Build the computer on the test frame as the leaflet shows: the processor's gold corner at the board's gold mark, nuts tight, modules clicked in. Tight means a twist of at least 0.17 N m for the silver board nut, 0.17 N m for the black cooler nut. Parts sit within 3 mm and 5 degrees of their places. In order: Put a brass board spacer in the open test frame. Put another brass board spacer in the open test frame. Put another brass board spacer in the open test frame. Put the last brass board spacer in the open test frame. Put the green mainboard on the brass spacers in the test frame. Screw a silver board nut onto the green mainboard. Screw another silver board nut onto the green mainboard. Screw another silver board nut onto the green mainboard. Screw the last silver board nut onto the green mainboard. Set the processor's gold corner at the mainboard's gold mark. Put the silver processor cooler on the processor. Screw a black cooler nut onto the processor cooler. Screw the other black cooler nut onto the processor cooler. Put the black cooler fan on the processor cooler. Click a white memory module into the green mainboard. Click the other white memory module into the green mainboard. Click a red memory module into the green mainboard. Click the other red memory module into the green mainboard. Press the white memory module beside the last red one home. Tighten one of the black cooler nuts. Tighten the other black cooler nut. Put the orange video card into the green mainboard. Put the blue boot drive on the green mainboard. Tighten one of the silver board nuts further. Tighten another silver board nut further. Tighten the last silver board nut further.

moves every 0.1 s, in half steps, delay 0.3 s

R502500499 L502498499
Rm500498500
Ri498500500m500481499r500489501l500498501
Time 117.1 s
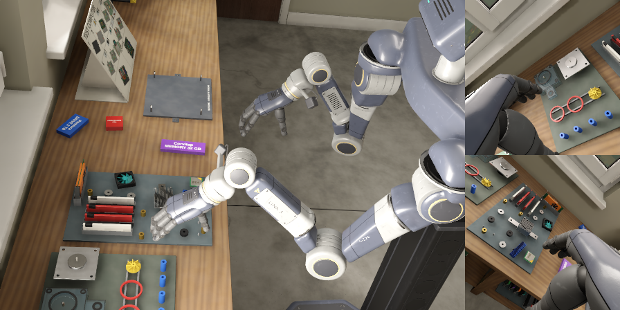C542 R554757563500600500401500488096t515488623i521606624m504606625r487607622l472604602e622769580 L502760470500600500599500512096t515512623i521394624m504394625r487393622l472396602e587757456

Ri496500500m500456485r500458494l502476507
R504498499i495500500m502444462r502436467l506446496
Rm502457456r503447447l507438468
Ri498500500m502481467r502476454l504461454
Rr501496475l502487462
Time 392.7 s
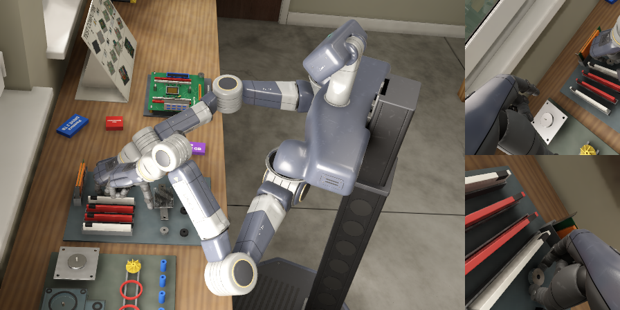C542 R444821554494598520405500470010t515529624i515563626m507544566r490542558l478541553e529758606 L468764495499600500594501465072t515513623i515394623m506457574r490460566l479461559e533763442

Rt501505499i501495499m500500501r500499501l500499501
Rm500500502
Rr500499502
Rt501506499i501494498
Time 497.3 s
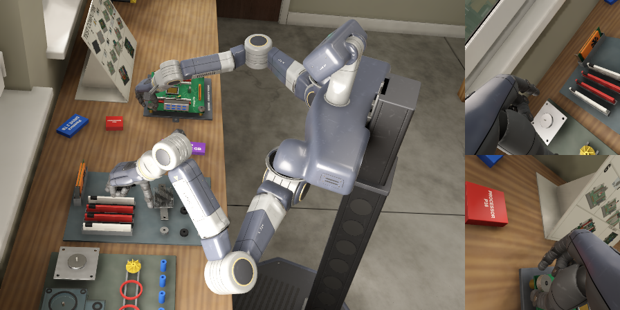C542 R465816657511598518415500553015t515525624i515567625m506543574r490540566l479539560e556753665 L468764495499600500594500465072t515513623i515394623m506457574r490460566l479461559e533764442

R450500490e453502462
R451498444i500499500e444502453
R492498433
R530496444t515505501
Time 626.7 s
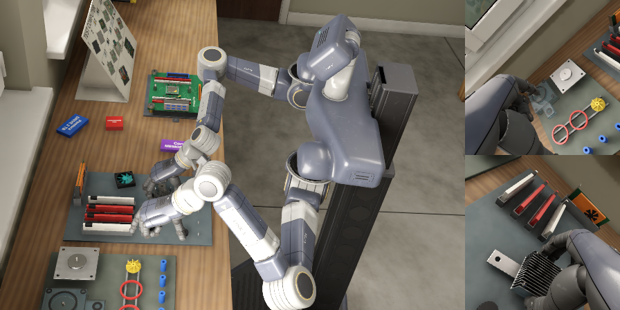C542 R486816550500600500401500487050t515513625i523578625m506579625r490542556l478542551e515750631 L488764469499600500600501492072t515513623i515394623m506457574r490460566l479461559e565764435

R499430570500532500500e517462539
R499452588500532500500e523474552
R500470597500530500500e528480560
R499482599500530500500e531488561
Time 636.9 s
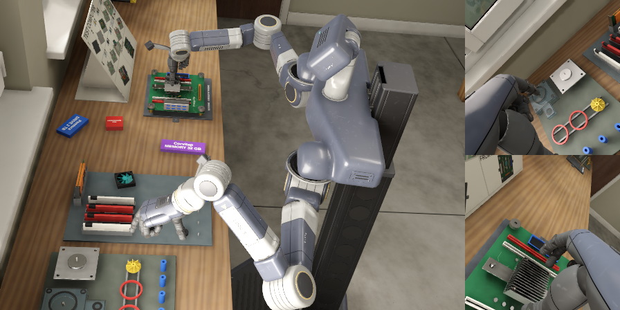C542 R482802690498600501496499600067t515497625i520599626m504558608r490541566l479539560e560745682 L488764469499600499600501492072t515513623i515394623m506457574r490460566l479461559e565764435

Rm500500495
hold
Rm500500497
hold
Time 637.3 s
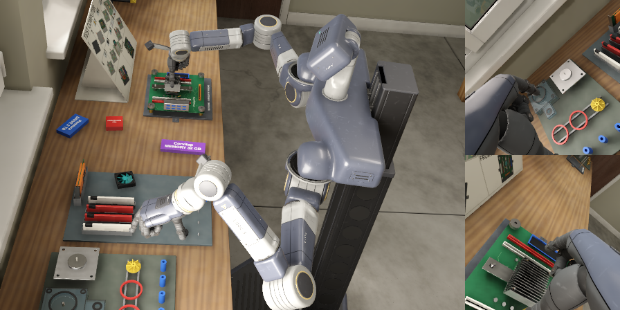C542 R482802690498600501496499600071t515488623i516604624m506543578r490541566l479539560e560745682 L488764469499600499600501492072t515513623i515394623m506457574r490460566l479461559e565764435

hold
hold
R505486475500490500500t500508501i499492501
R510478447500480500500t500512501i499488501
R514482421500474500500t500513501i500488501e506488501
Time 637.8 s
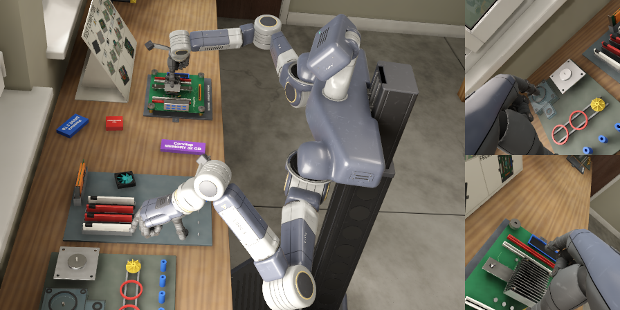C542 R482802690498600501496499600071t515488623i516604624m506543574r490541566l479539560e560745682 L488764469499600499600501492072t515513623i515394623m506457574r490460566l479461559e565764435

R516492402500472500500t500513500e499488498
R516498395500470500500t500513500i500492499e489494495
R516500395500470500500t500513500i500490500e483496492
R516500395500470500500t500513500i500490500e477500491
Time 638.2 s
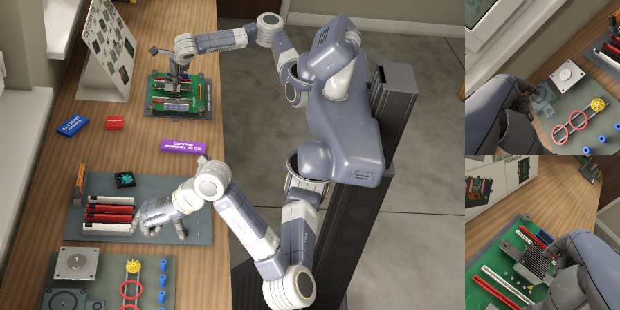C542 R484799673498600500477499597050t515502624i515591626m506543574r490541566l479539560e562742682 L489764469499600499600501492072t515513623i515394623m506457574r490460566l479461559e565764435

R515500393499468498500t500511500i500489500e469498487
R516498395499468498500t500509500i500489500e464498483
R516498395500470500500t500502499i500495499e457500478
R516500395500470500500t500499500i500497500e451500473
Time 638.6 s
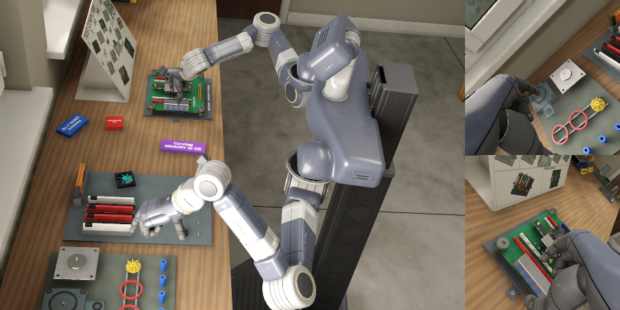C542 R487799649498600500454499589029t515517624i515579626m506543574r490541566l479539560e557742680 L488764469499600499600501492072t515513623i515394623m506457574r490460566l479461559e565764435

R516500395499470498500t500501500i500496499e446500466
R516500395499470498500t501510499i501487498m500500498r500500498l500500498e443500459
R516498395500470500500t500501500i500499500m500501500r500499500l500499500e442500457
R516498395500468500500t500509499i500492499m500500499r500500499l500500499e441500448
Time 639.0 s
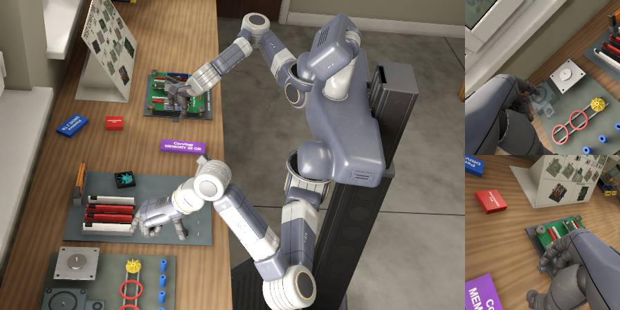C542 R491799626498600500435499576023t515520624i515573625m506543574r490541566l479539560e546741674 L488764469499600499600501492072t515513623i515394623m506457574r490460566l479461559e565764435

R516498395499468498500t499497501i499505501m500500501r500500501l500500501e442502442
R516500395499470498500m500500501e443506437
R515500396500470500500e446502430
R515498396500470500500e451500427
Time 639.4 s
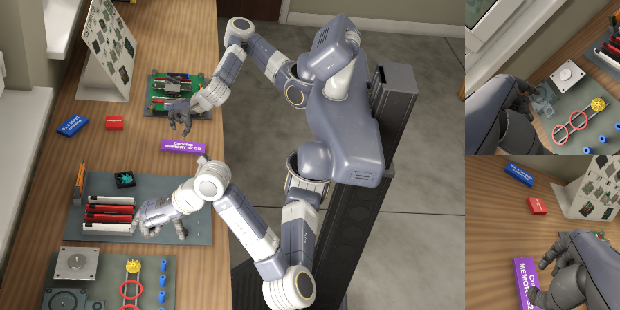C542 R494799602499600500419499558012t515527624i516566625m506543573r490540565l479539559e533741662 L488764469499600499600501492072t515513623i515394623m506457574r490460566l479461559e565764435

R518498397497470499500e458502427
R518498397497468499500e464502425
R516500398500468500500e468502423
R516502398500470500500e473504420
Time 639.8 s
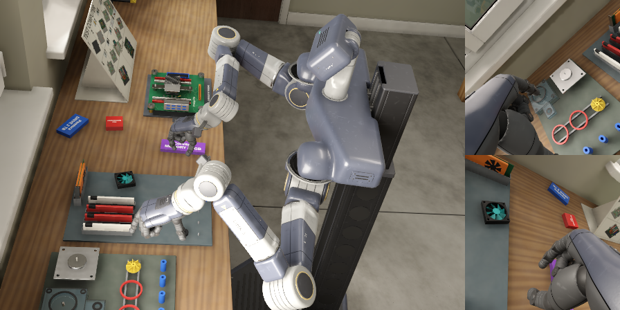C542 R497799578499600500407499538019t515523625i515570625m506543574r490540566l479539559e521741646 L488764469499600499600501492072t515513623i515394623m506457574r490460566l479461559e565764435

R516506398500470500500e478506421
R516524405500470500500e483518427
R514544421497470499500e489524445
R510556450497476499500
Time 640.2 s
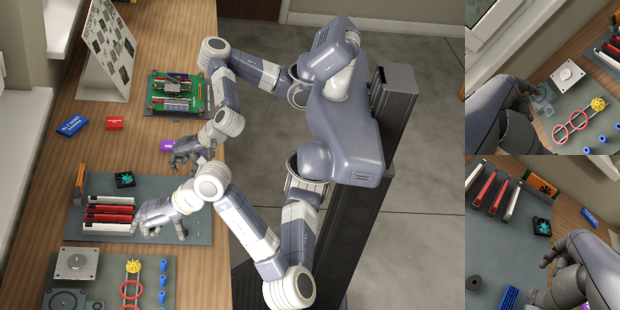C542 R500800554500600501401500514019t515523625i515570625m506543574r490540566l479539560e515742627 L488764469499600499600501492072t515513623i515394623m506457574r490460566l479461559e565764435

R504556481498484501500
R501534497
R502510503
R504500502500500500500
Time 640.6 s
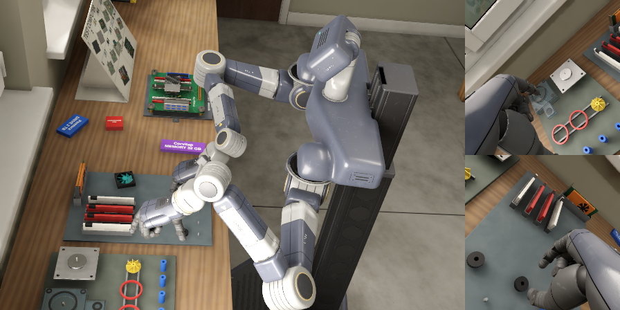C542 R502811542500600500400500496019t515523625i515570625m506543574r490540566l479539560e513748619 L488764469499600500600501492072t515513623i515394623m506457574r490460566l479461559e565764435

hold
R501498502
hold
hold
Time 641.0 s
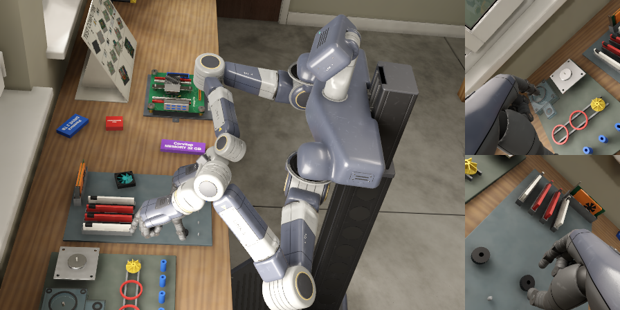C542 R502813542500600500400500495019t515523625i515570625m506543574r490540566l479539560e513749619 L488764469499600500600501492072t515513623i515394623m506457574r490460566l479461559e565764435

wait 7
R502510503
R502522503
R502528503
R501530502
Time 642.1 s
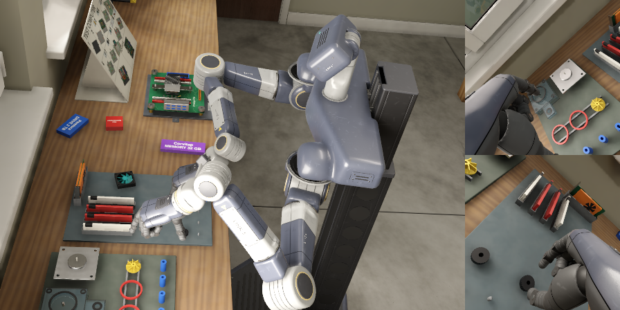C542 R502813542500600500400500496019t515523625i515570625m506543574r490540566l479539560e513750619 L488764469499600500600501492072t515513623i515394623m506457574r490460566l479461559e565764435

R503526501e499508496
R503518501
R501508502
hold
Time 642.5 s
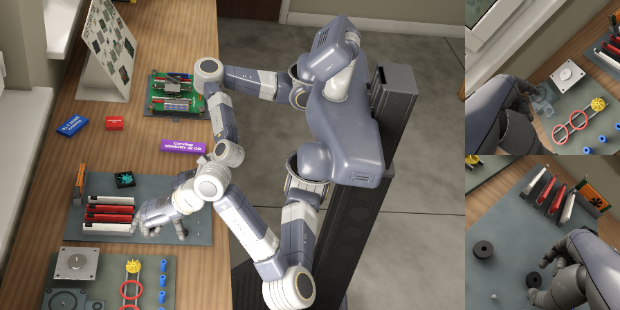C542 R502820542500600500400500496019t515523625i515570625m506543574r490540566l479539560e513753619 L488764469499600500600501492072t515513623i515394623m506457574r490460566l479461559e565764435

hold
R503500501
hold
hold
hold
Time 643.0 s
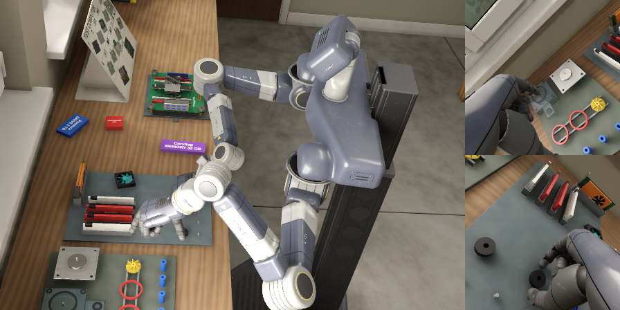C542 R502821542500600500400500495019t515523625i515570625m506543574r490540566l479539560e513753619 L488764469499600500600501492072t515513623i515394623m506457574r490460566l479461559e565764435

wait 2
Rt501506500i500496500
hold
Ri500495500
Rt500506500i500495500
Rt500505500i500495500
Rt500506499i500495500
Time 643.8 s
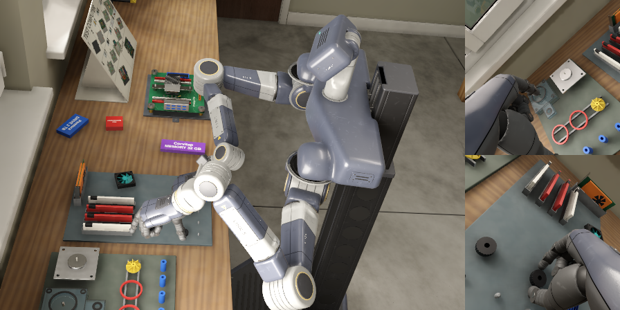C542 R502821542500600500400500495013t515527625i515567625m506543574r490540566l479539560e513753619 L488764469499600500600501492072t515513623i515394623m506457574r490460566l479461559e565764435

Rt500503499i500499500
Rt500507498i500495498m500500499r500500499l500500499
Rt501511497i501491497m500500497r500500497l500500497
Rt501514496i502488496l501500497
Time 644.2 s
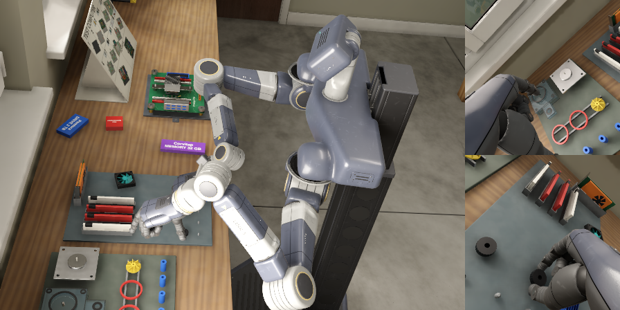C542 R502821542500600500400500495009t515529625i515564626m506543574r490540566l479539560e513753619 L488764469499600500600501492072t515513623i515394623m506457574r490460566l479461559e565764435

Ri502489497m500500497r500500497
Rm500500497r500500497l501501498
Rm500500497l500500498
Rt500512497m500500497r500500497l500500498
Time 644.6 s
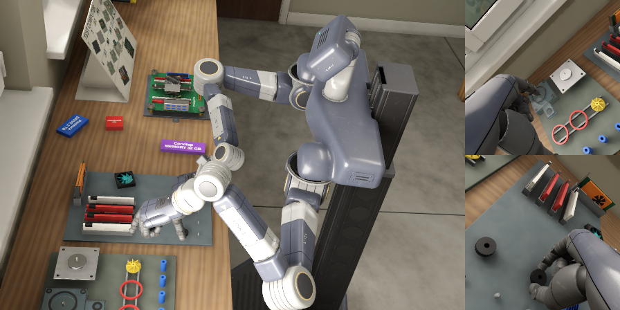C542 R502821542500600500400500496008t515530624i516563625m506544571r490540563l479539557e513753619 L488764469499600500600501492072t515513623i515394623m506457574r490460566l479461559e565764435

Rm500500497r500500497l500500498
hold
Rt501512497m500500497r500501497l500501498
R502500503
